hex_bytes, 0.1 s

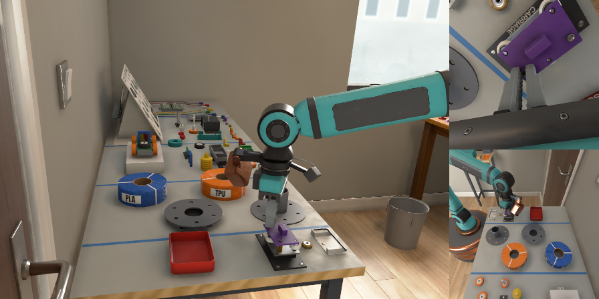R 122 435 782, 0 100 -1, -28 -1 -96, 7. Base. Camera 494, 1 32 95, 100 -4 0

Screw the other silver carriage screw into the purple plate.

800800800809801AA7FFF800800800
